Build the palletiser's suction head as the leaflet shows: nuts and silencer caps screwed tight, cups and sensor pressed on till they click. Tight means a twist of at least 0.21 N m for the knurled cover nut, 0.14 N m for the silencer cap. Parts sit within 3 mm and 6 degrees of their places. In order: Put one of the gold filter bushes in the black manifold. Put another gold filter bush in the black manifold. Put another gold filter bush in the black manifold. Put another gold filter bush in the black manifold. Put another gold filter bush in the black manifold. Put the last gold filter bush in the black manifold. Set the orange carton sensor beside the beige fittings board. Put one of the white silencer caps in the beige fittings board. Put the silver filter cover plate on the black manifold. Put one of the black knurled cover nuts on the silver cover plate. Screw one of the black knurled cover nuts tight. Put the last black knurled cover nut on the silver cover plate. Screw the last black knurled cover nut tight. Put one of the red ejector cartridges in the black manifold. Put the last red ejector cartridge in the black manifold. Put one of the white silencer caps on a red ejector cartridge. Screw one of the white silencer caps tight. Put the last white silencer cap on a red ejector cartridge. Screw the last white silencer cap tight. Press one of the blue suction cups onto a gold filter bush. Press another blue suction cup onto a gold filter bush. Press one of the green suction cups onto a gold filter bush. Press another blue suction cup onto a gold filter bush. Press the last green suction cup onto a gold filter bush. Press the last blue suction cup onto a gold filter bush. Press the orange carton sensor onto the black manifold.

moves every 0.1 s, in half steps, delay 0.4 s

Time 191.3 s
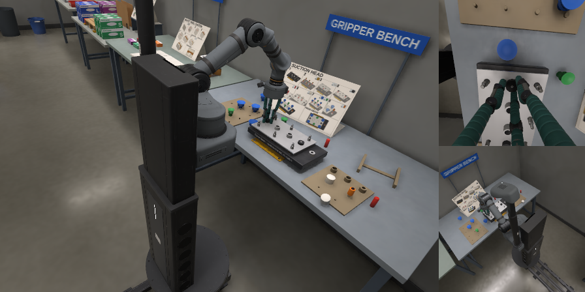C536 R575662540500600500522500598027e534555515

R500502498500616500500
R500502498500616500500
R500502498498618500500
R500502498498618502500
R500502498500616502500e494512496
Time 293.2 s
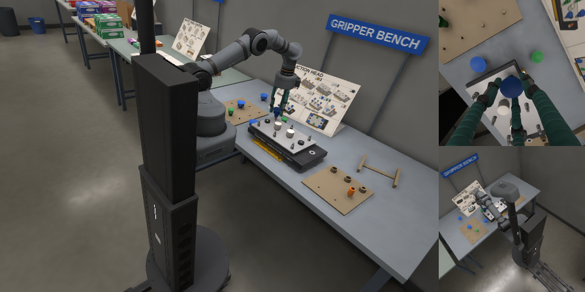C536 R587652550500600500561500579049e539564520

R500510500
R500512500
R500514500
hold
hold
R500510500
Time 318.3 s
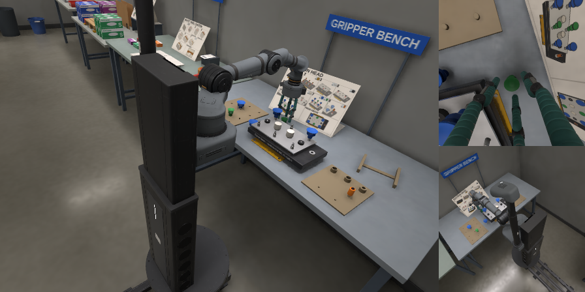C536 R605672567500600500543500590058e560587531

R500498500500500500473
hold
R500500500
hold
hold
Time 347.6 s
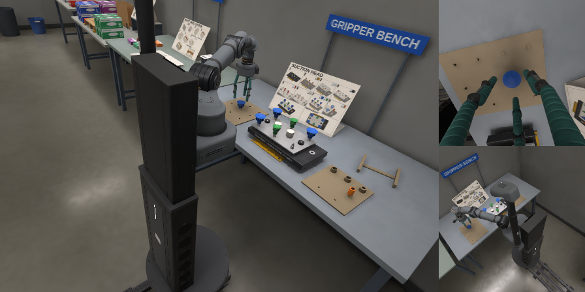C536 R546661604500600500540500592072e522578551

R500514498
R502528498
R502538500
R500540500
R500536500
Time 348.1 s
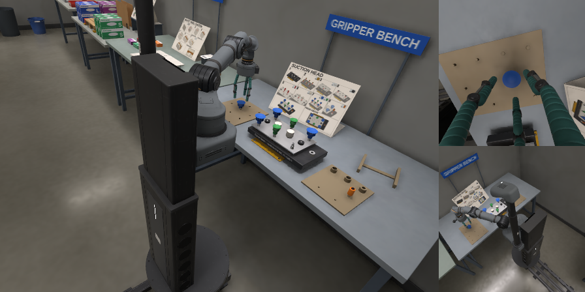C536 R546661604500600500540500592072e522579551

R500528500
R500520502
R500514500
R500506500
hold
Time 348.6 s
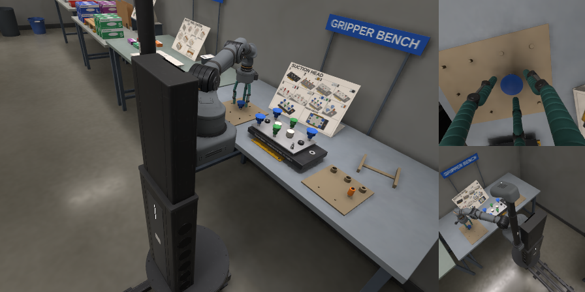C536 R546671604500600500540500592072e522585552

R500500500
R500500500500500500473
hold
hold
hold
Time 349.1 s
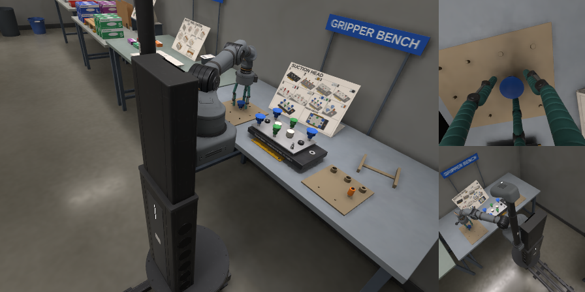C536 R546674604500600500540500592072e522587552

hold
hold
R502498500
R502482500500500500494
R502464498
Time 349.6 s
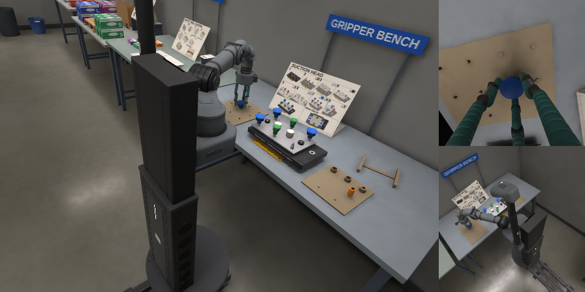C536 R546674604500600500540500592050e522587552

R503448490
R507440480
R516440459500504500500e495448472
R525450439498506500500
R532462420498508500500
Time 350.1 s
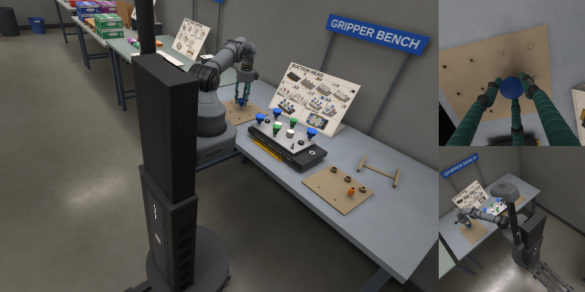C536 R547668604500600500540499592049e522584551

R539474408498508500500
R541480404498508500500
R541480404496508500500
R539478406496508500500
R541480404496508500500
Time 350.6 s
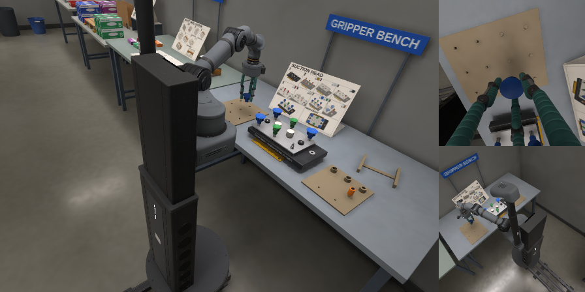C536 R553655588501600502544498590049e520569542

R541480404498508500500e513472445
R541478406498508502500e513478445
R541478406498508502500
R541480406498508500500
R541482404498510500500
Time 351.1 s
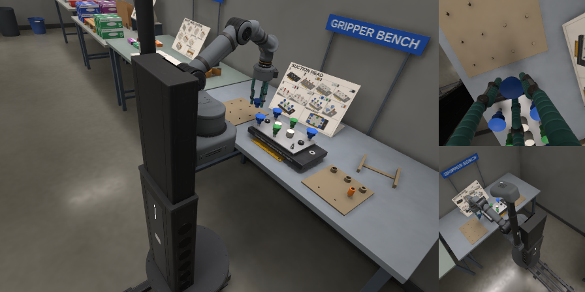C536 R564649562501600501550499586049e523556525

R541478406498510500500
R541478406498508500500
R541478406498508500500
R541478406498508500500
R539480406498508500500e520494457
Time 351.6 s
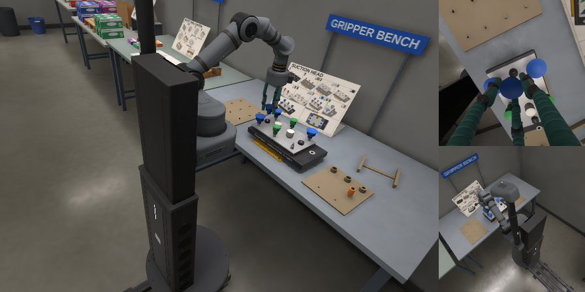C536 R575643536500600501557499582049e526549510

R539480406498508502500
R539480408498508500500
R539490414500508500500
R534502420500508500500
R525518441500506500500
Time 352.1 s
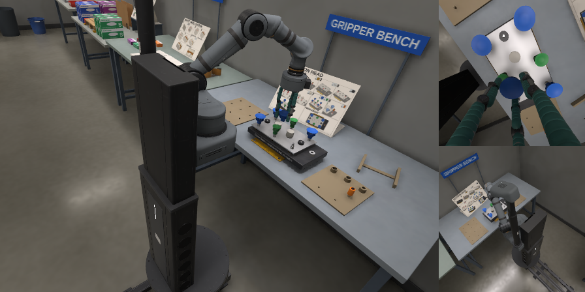C536 R586637509500600500563499577049e531544497

R516534463
R509544481
R504544494
R500534498
R500520500
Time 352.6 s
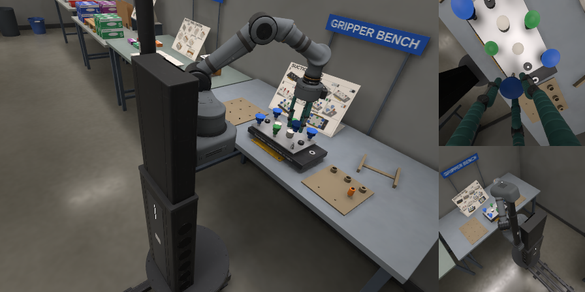C536 R595638489500600501568500573049e539544487

R500510500
hold
hold
hold
hold
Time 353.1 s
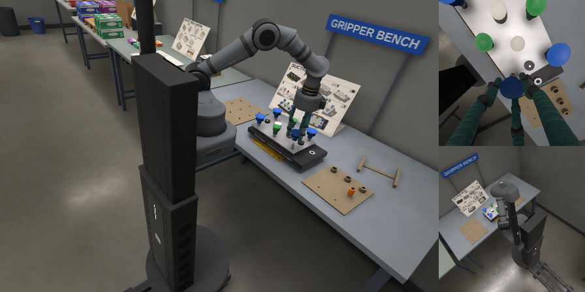C536 R595647487500600500568500573049e542549486

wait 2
R500508500
R498516498
R498520498
R500518500
R500514500
R500510500
hold
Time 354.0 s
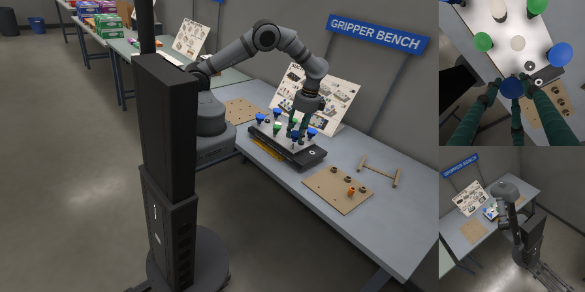C536 R595649487500600500568500573049e543550486

hold
R500500500
hold
R500502500
R500506500
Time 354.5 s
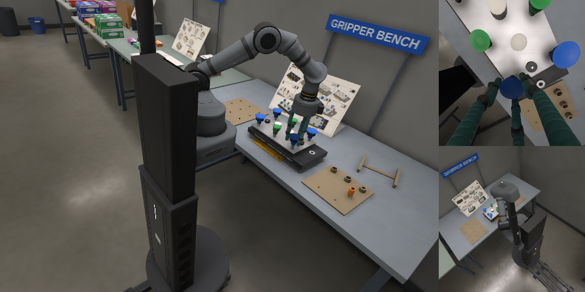C536 R595652487500600500568500573049e544551486

R500510500e498514498
R500512500e496512498
R500510500
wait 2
R498502500
R500498500
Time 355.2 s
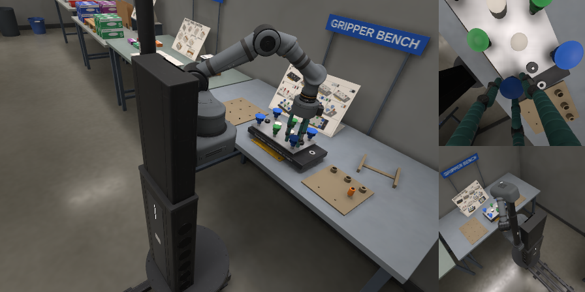C536 R595654487500600500568500573049e544553486

R500496500
hold
hold
R500496498500500500516
hold
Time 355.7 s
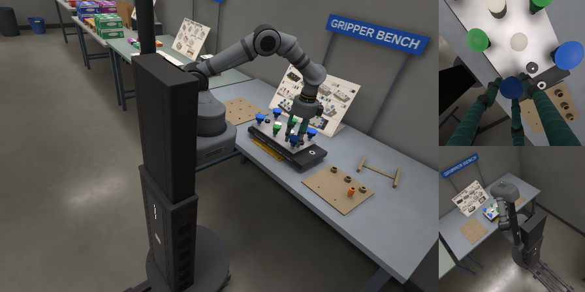C536 R595654487500600500568500573049e544553486

hold
R498500500
hold
hold
R500490500
R500472500
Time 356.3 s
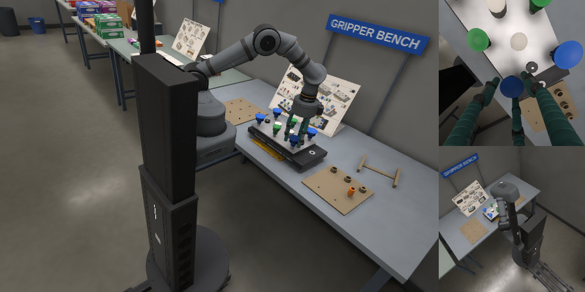C536 R595654487500600500568500573063e544553486

R502454498
R506440496
R519448481500502500477
R542476456
R561504435
